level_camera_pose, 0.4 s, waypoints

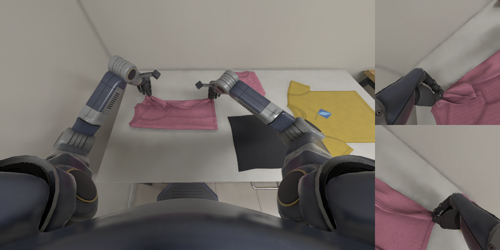R 133 536 487, 0 100 0, 0 0 100, 0, tips 16 44 125, 24 54 127, 2 48 125, -13 47 122, -28 49 109. L -202 488 471, 0 100 -7, 0 -7 -100, 0, tips 15 -41 125, 21 -47 125, 8 -50 127, -12 -47 121, -27 -49 109. Base. Head 0 60. Camera 1407, 0 87 50, 100 0 0
R533634372500600500500500600000t500500500i500500500m500500500r500500500l500500500 L449622368500600493500493400000t500500500i500500500m500500500r500500500l500500500 B500500500 E500500

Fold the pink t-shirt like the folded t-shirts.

R534631377500600500500500600000t503536480i495477489m503492495 L449619377500600500500500400000t505464481i497518491m496513493 E500499
